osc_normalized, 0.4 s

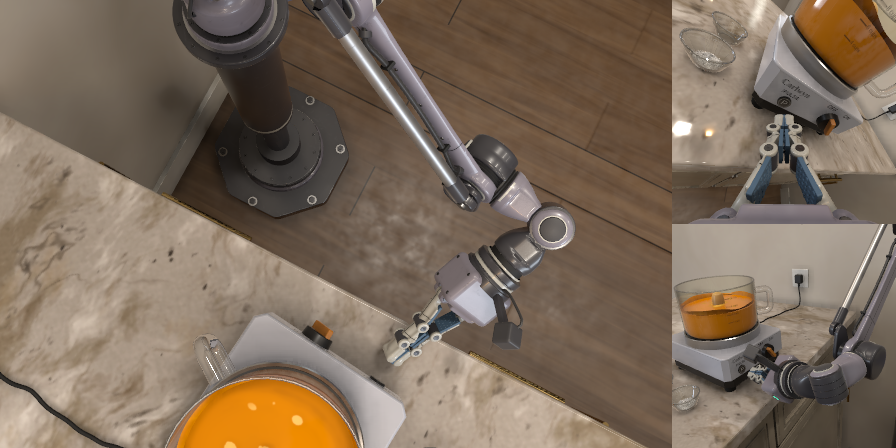R 530 75 55, 37 -85 -36, -64 -52 57, 0. Camera 450 19 848, -12 4 -99, 31 95 0

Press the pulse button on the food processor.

[-0.171, 0.207, 0.178, 0.000, 0.000, 0.000, -0.43]
